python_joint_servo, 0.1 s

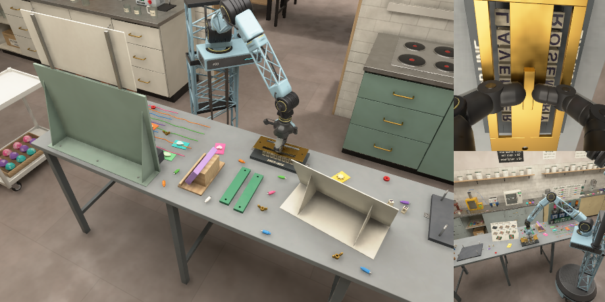R joints 8 53 23 94 -27 40 -106, 761 108 67, -3 2 -100, -70 71 4, 6, tips 0 -16 157, 30 126 155, 0 13 160, -30 126 155. Torso joints 633. Base. Camera 1905 -542 1192, -71 23 -66, 31 95 -1
arm.servo_j([0.142, 0.933, 0.409, 1.639, -0.476, 0.699, -1.854])
arm.gripper.move(0.006)
arm.move_thumb(0.000, -0.016, 0.157)
arm.move_index(0.030, 0.126, 0.155)
arm.move_middle(0.000, 0.013, 0.160)
arm.move_ring(-0.030, 0.126, 0.155)
torso.move(0.633)
base.move(0.000, 0.000, 0.000)

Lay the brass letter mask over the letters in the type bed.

arm.servo_j([0.142, 0.933, 0.404, 1.648, -0.482, 0.682, -1.850])
arm.gripper.move(0.000)
arm.move_thumb(0.000, -0.005, 0.150)
arm.move_middle(0.000, -0.007, 0.147)
